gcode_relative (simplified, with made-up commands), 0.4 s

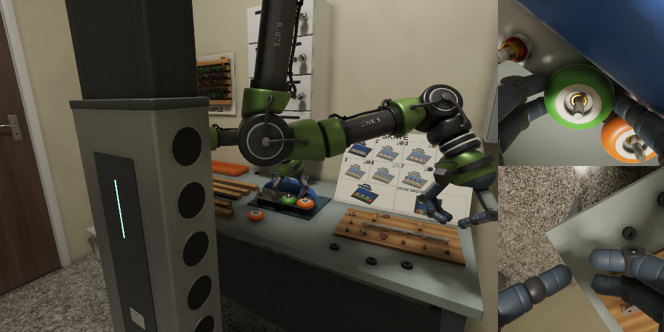R 219 -502 162, 0 1 -100, 40 92 1, 14, tips 0 -16 130, 12 15 131, -12 15 131. L 413 -44 56, 0 3 -100, 54 -84 -3, 50, tips 0 33 144, 12 -34 146, -12 -34 146. Base. Camera -413 -450 426, 79 55 -26, 57 -82 -3

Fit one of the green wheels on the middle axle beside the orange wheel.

T1 G91 G1 X0.0 Y0.0 Z0.0 A0.0 B0.0 C0.0 S13.4
T2 G91 G1 X0.0 Y0.0 Z0.0 A0.0 B0.0 C0.0 S56.7
T2 M100 (thumb) 0.0 35.6 11.1
T2 M100 (index) 0.0 -30.8 7.0
T2 M100 (middle) 0.0 -29.8 7.0
